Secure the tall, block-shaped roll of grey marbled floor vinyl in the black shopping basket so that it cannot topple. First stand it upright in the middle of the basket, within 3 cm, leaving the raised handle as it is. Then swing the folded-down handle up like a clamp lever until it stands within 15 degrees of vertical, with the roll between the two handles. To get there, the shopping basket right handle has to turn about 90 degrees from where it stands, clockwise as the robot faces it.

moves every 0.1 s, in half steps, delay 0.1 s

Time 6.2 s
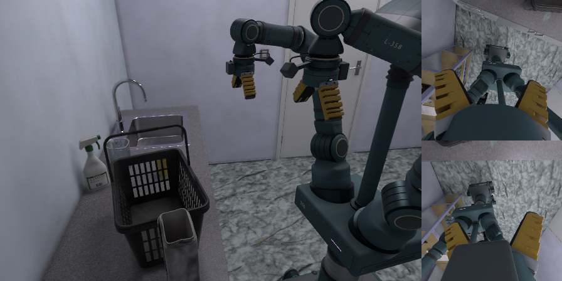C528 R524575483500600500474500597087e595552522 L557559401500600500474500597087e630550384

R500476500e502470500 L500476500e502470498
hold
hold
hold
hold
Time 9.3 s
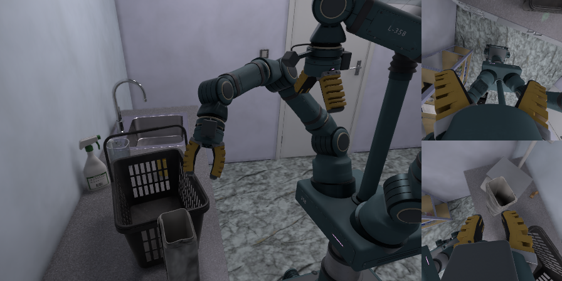C528 R492590383483570431402483506036e553564483 L557555401500600500474500597087e630544384

R475538424495490505500
R481538441498498502500
R487532462
R494516485
R498506498
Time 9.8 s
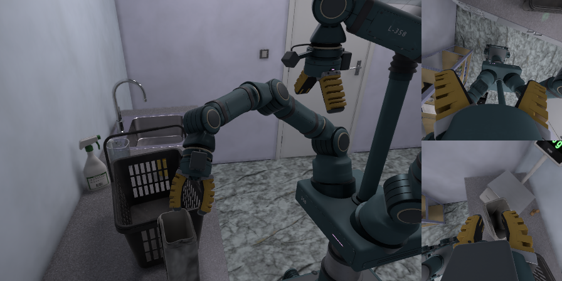C528 R486599366487566426403477497036e545576468 L557555401500600500474500597087e630544384

hold
hold
R500514496502498498500
R503530494506496499500
R503542490508496497500
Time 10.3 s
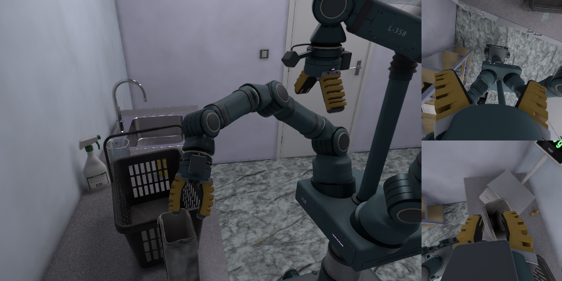C528 R486600365487566426403477497036e545577468 L557555401500600500474500597087e630544384

R503544490508496497500
R503544490506496497500
R503540492504498499500
R503534492504498499500
R503530494
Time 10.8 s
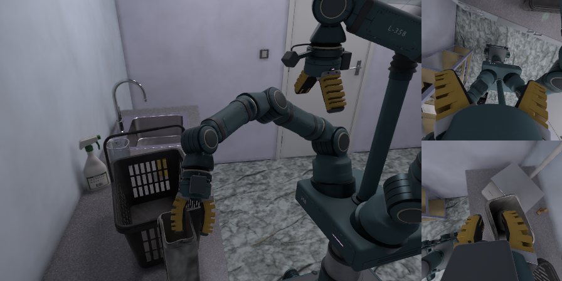C528 R487611363491571430402480492036e543581464 L557555401500600500474500597087e630544384

R503518494
R500506500
hold
hold
R500500500500500500464
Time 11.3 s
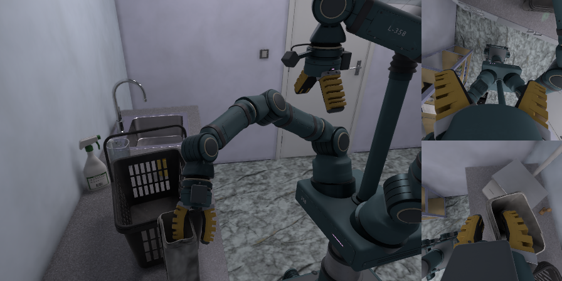C528 R487615362492571431402480492036e542583464 L557555402500600500474500597087e630544384

hold
hold
R500498500
hold
hold
hold
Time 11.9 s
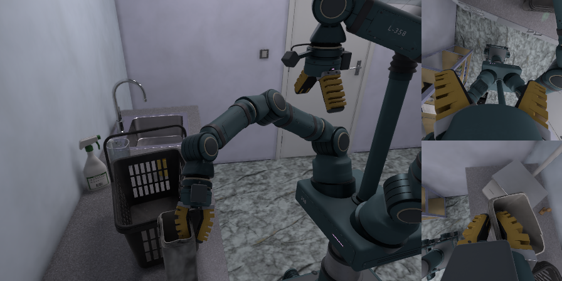C528 R487615363492572431402481492007e542583464 L557555402500600500474500597087e630544384

R500502498
R500500498
R500486500
R501468504500502502500
R506440513498508502500
